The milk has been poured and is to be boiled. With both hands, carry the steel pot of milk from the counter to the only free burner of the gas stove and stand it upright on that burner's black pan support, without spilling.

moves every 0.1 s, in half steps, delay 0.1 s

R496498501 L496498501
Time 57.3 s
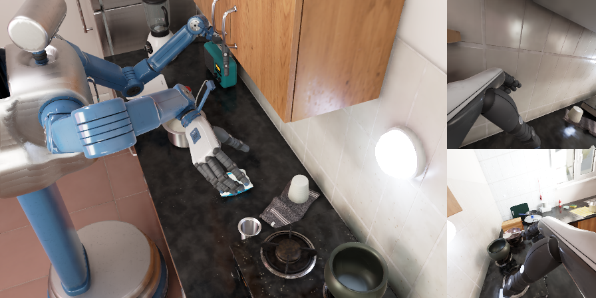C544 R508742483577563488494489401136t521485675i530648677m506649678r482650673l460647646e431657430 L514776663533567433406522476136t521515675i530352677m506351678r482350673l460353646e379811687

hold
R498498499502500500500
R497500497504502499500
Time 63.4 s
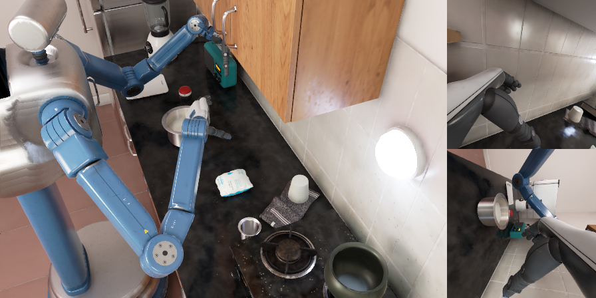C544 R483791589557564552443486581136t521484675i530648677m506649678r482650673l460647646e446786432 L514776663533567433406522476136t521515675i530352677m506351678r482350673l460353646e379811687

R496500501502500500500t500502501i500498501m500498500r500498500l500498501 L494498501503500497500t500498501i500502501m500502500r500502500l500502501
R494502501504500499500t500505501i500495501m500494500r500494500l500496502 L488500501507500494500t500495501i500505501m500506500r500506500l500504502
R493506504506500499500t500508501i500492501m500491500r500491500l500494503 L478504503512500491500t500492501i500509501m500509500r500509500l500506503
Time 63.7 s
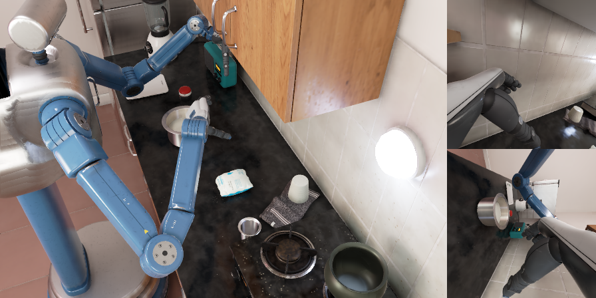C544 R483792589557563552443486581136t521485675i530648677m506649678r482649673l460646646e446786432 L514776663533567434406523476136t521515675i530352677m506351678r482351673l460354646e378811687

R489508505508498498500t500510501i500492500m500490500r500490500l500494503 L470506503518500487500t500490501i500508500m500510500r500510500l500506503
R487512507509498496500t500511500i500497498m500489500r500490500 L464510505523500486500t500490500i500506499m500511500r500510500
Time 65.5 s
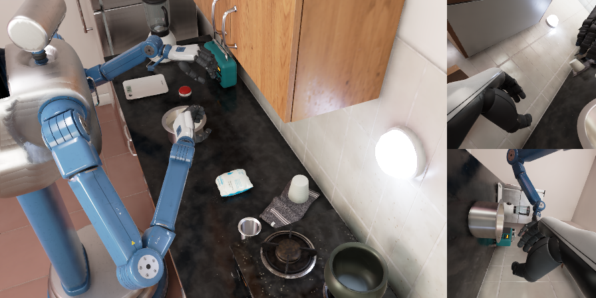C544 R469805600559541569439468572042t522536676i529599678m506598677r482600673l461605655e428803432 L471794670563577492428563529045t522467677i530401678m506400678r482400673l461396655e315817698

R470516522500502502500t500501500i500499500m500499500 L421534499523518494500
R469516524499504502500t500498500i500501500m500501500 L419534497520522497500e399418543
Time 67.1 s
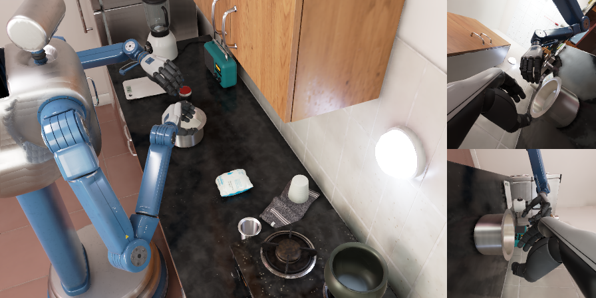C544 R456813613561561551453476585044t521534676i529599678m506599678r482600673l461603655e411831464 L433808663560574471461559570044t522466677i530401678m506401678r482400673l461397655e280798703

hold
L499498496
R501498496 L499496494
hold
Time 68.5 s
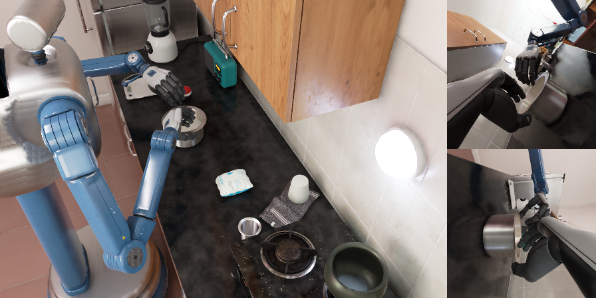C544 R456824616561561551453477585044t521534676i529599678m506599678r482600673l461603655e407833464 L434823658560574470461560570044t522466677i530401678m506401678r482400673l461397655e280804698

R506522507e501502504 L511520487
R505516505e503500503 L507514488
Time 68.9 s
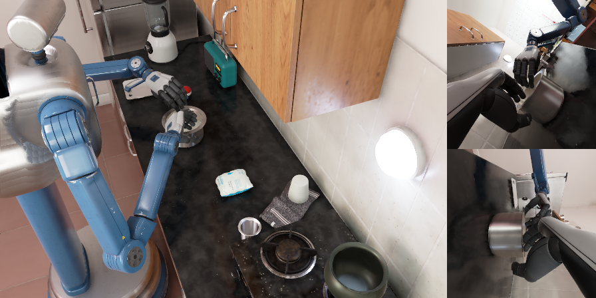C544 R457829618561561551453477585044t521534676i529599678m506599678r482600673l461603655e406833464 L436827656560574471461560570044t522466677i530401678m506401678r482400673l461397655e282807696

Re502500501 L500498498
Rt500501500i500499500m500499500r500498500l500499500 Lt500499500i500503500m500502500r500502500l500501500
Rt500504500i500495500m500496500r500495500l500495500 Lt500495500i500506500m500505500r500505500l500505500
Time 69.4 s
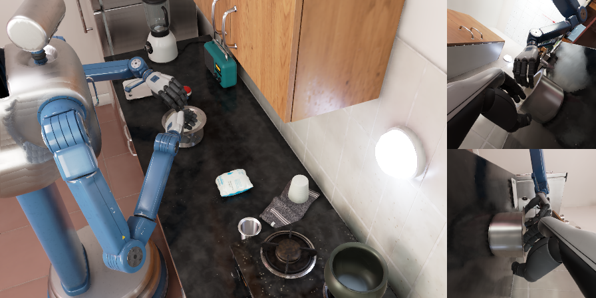C544 R457829618561561551453476585041t522535676i529598678m506598678r482598673l461601655e406833464 L436828656560574471461560570040t522465677i530404678m506403678r482402673l461399655e283807696

Rt500503500i500495500m500496500r500495500l500495500 Lt499496500i500506500m500505500r500505500l500506500
Ri500495500m500496500r500495500l500495500 Lt499496500i500506500m500505500r500505500l500506500
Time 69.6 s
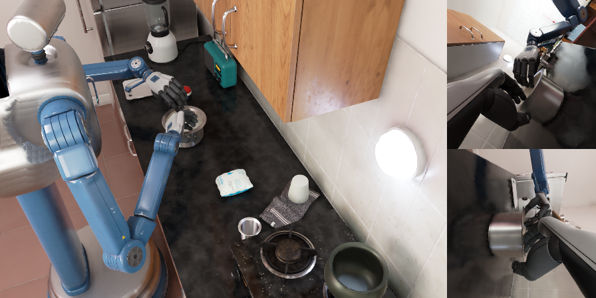C544 R457829618561561551453476585036t522538676i529594678m506595678r482595673l461598655e406833464 L436828656560574471461560570033t522461677i529408678m506406678r482405673l461402655e283807696

Rt500503500i500495500m500496500r500495500l500494500 Lt500496500i500507500m500505500r500505500l500506500
Rt500503500i500495500m500496500r500495500l500494500 Lt500496500i500507500m500505500r500505500l500506500
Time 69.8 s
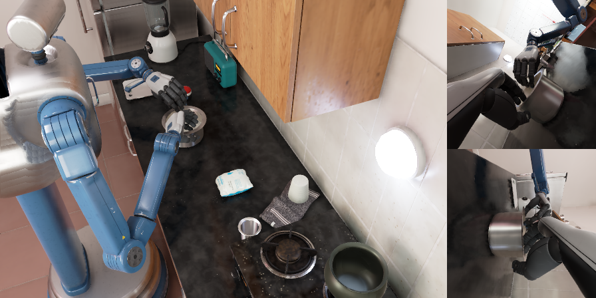C544 R457829618561561551453476585031t522539676i529591678m506592678r482591673l461595655e406833464 L436828656560574471461560570027t521459677i529412678m506409678r482408673l461406656e283807696

Rt500503500i500495500m500496500r500495500l500494500 Lt500496500i500504499m500505500r500505500l500506500
Rt500503500i500495500m500496500r500495500l500494500 Lt500496500i500501499m500501500r500505500l500506500
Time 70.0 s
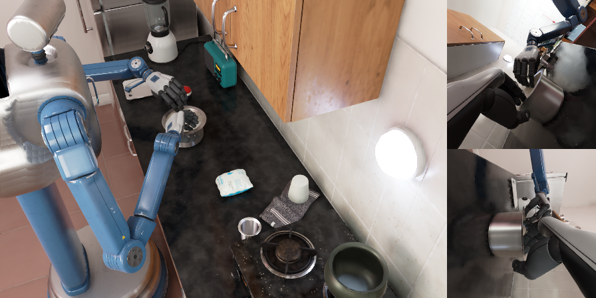C544 R457829618561561551453476585027t522541676i529588678m506590678r482588673l461591655e406833464 L436827656560574471461560570021t521456677i530415679m506412678r482412673l461410655e283807696

Rt499504500i500495500m500496500r500495500l500494500 Lt500495500r500505500l500506500
Ri500495500m500496500r500495500l500494500 L498498499t500495500r500505500l500506500
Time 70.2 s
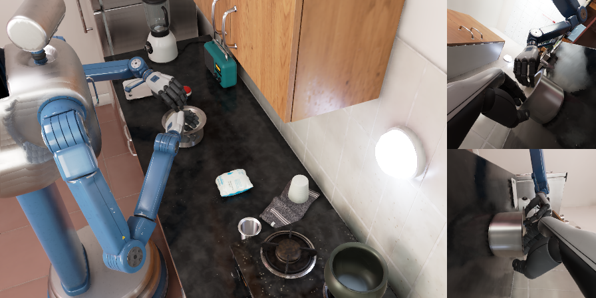C544 R457829618561561551453476585022t522543676i529585678m506587678r482585673l461587655e406833464 L437827656560574471461560570018t521454677i530415678m506413678r482415673l460414656e283807696

Rt500504500i500495500m500495500r500495500l500494500 Lt500495500r500505500l501507499
Rt500504500i500495500m500501500r500495500l500494500 Lt500495500r500505500
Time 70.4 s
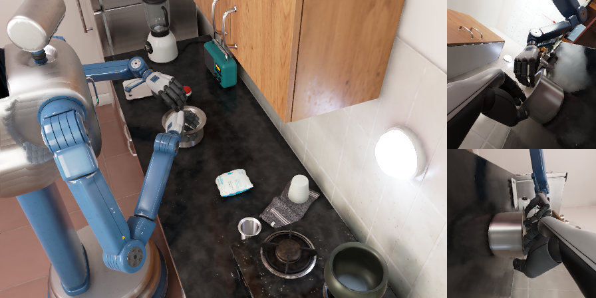C544 R457829618561561551453476585017t521545676i529581678m506586678r482582673l461583655e406833465 L436827656560574471461560570016t522450677i530415678m506413678r482418673l460418656e283807696

R499498496t500504500i500494500r500495500 Lt500495500r500505500
Rt500504501i500495500r500495500 Lt500495500r500505500l500501500
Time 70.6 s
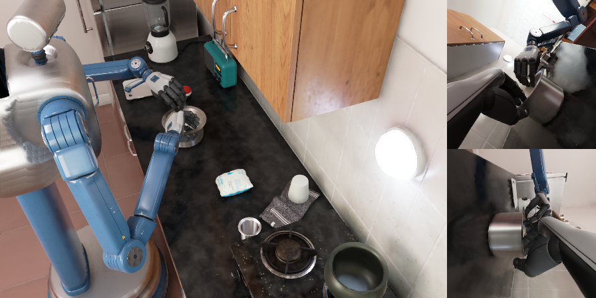C544 R457829618561561551453476585013t521547676i529578678m506585678r482579673l460579655e406833465 L436827656561574471461560570013t522447677i530414678m506413678r482421673l461422655e283807696

Rt500504501i500499500 Lt500495500
Rt500505500 Lt500500499r500496500l500496500
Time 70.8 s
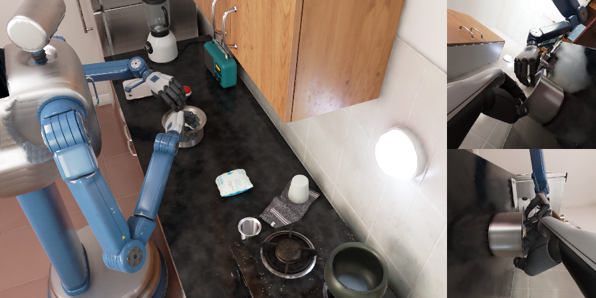C544 R457829618561561551453476585011t521550677i530576679m506586678r482575673l461577655e406833464 L436827656560574471461560570010t522445677i530415678m506413678r482424673l461423655e283807696

Rt500507499 Lt501491496i500507498m500504498l500494500
Rt500504499 Lt502481492i499512496m500507497r500495500
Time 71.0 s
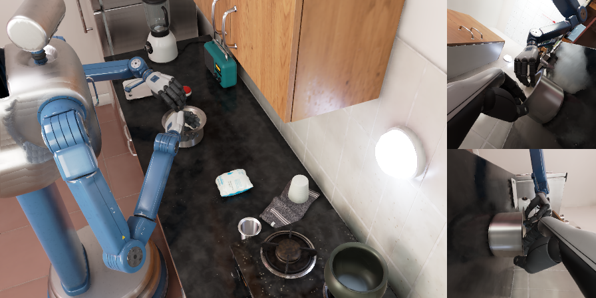C544 R457829618561561551453476585008t522552677i530577679m506587678r482574673l461577655e406833464 L436827656560574471461560570009t522444677i530414678m506412678r482425673l461422655e283807696

Rt500508497i500493497m500498499r500501500l500501500 Lt502474490i499515495m500508497
Rt501513495i500489496m500496498 Lm500508497
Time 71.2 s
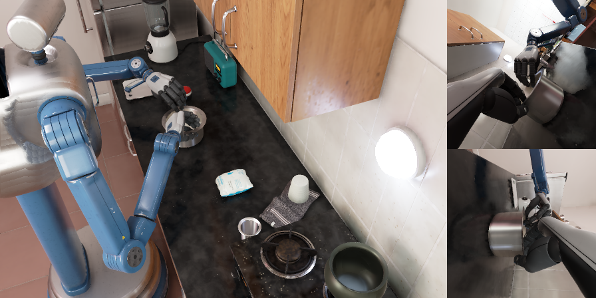C544 R457829618561561551453476585007t522554677i530577679m506587678r482574673l461577655e406833464 L437828656560574471461560570007t522442676i530416678m506413678r482421673l461418655e283807696

Rt501517494i499487495m500495498 Lt502476491
Rt501518494i499487495m500495498r500501500 Lt502477491
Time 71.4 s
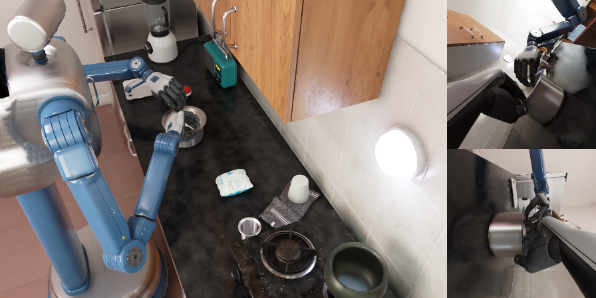C544 R457829618561561551453476585004t522556676i530576678m506586677r482574673l461578655e406833464 L437828656561574470462560570005t522441675i530417678m506413678r482420673l461417655e283807696

Rt501520493i498486495m500495498
Rt502522492i498484494m500494498
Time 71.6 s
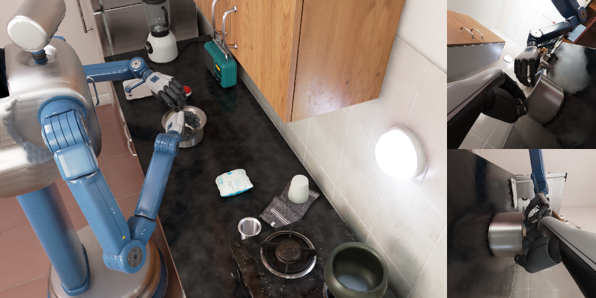C544 R457829618561561551453476585002t522557676i530576678m506585677r482575673l461578655e406833464 L437828656561573470462560570005t522441675i530417678m505413678r482420673l461417655e283808695

Rt502523491i498483493
hold
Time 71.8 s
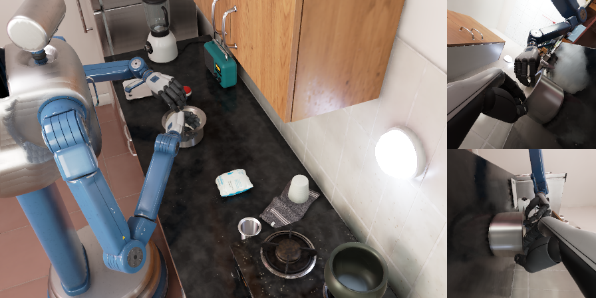C544 R457829618561561551452476585002t522558675i529575678m506585677r482575673l461578655e406833464 L437828656561573470462560570005t522441676i530417678m505413678r482420673l461417655e283808695

Rt501516494i500487495m500495498
R499494496t501515495m500496498
L496494499
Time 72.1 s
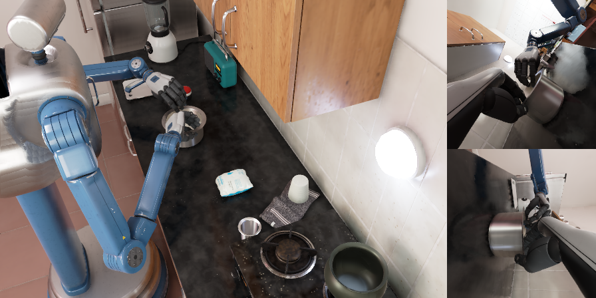C544 R457829618561561552452476584002t522557676i530575678m505585677r482575673l461578655e407833464 L437828656561573470462560570005t522441676i530417678m505413678r482420673l461417655e283808695

R497494497t501518493i499486494m501495498
Rt501521492i498485494
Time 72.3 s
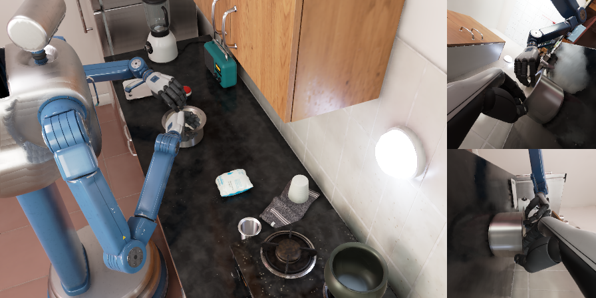C544 R457829618561561552452476585002t522557676i530575678m505585677r482575673l461578655e407833464 L436828656561573470462560570005t522441675i530417678m505413678r482420673l461417655e283808696

Rt501523491i498483493m500494497
L497494497
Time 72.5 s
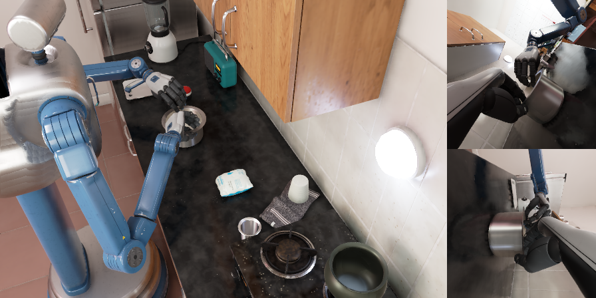C544 R457829618561561551452476585001t523558675i530575678m506585677r482575673l461578655e406833464 L436828656561573470462560570005t522441675i530417678m505413678r482420673l461417655e282807696

R499492496 L497490497
R499486496500502498500 L497484497
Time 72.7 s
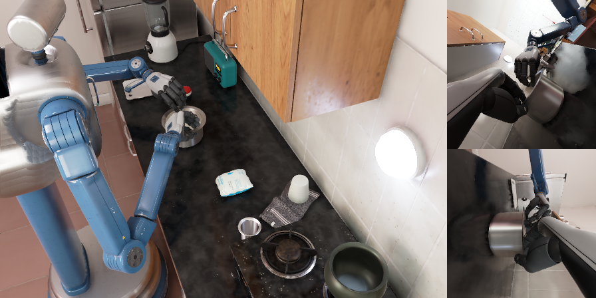C544 R457829618561561551452476585001t522558675i530575678m505585677r482575673l461578655e406833464 L436827656561574470462560570005t522441675i530417678m505413678r482420673l461417655e282807696

R499474496 L498474499504500499500
R497462497501502494500e507502511 L496462499505500495500
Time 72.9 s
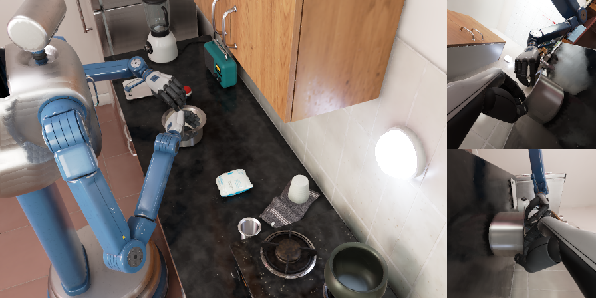C544 R457828618561560552452476585001t522558675i530575678m505585677r482575673l461578655e406833464 L436826656561574470462560570005t522441675i530417678m505414678r482420673l461417655e282807696

R500454498502502493500e512500514 L496454499
R497450497e514502517 L495448497
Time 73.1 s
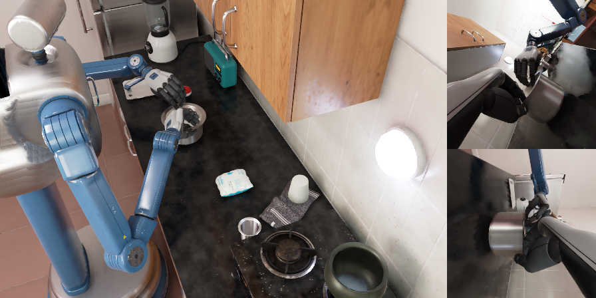C544 R457823618562559552452476584001t522558675i530575678m505585677r482575673l461578655e407833465 L436822656563572471463560571005t522441675i530417678m505414678r482420673l461417655e282806697

R499454496 L498454499
R499468496 L498468499
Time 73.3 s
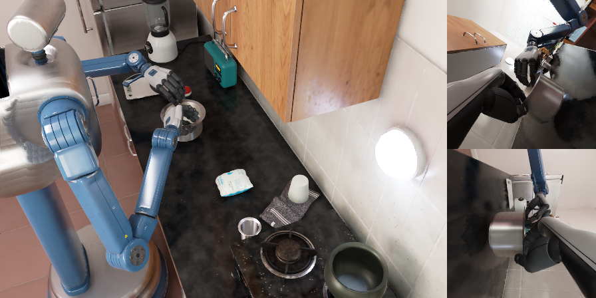C544 R457818618562558553452476584001t522558675i530575678m505585677r482575673l461578655e409833465 L436817656563572471463560571005t522441675i530417678m505414678r482420673l461417655e282805698

R499482496 L498482499
hold
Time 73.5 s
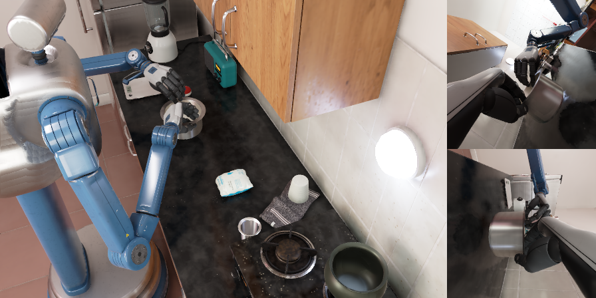C544 R457816618562558552452476584001t522558675i530575678m505585677r482575673l461578655e410833467 L436815656562573471463560571005t522441675i530416678m505414678r482420673l461417655e283803700

hold
Rt500522492
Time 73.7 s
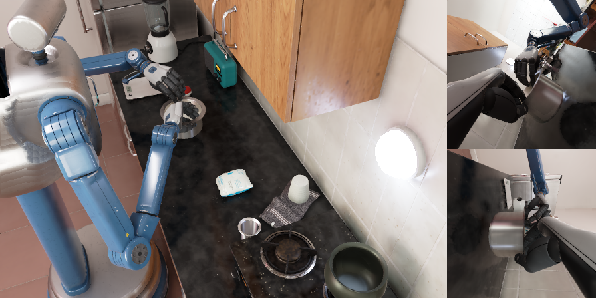C544 R457816618562558552452476584001t522558675i530575678m505585677r482575673l461578655e410833467 L436815656563572471463560571005t522441675i530416678m505414678r482420673l461417655e283803700

hold
R499494496 L498494499
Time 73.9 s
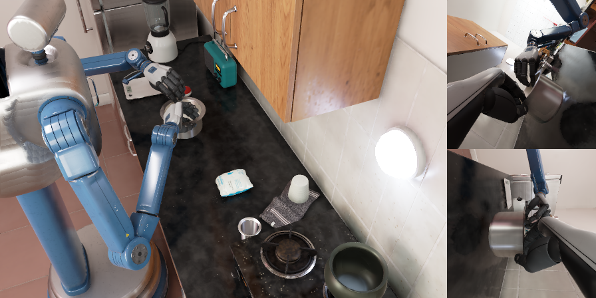C544 R457816618562558552452476584001t522558675i530575678m505585677r482575673l461578655e410833467 L436815656563572471464560571005t522441675i530416678m505414678r482420673l461417655e283803700

R501492496 L499492496
R506490492 L502488493
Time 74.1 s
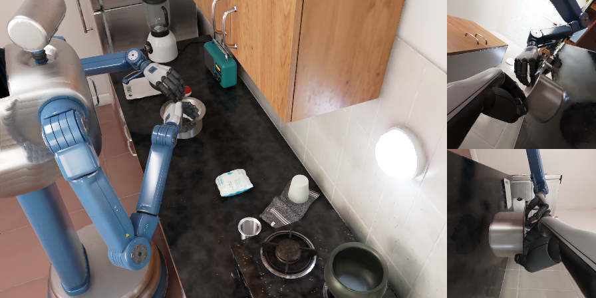C544 R457816618562558552452476584001t522558676i530575678m505585677r482575673l461578655e410833467 L436815656563572471463560571005t522441675i530416678m505414678r482420673l461417655e283803700

R512486489 L508482492
R519478483 L517476486
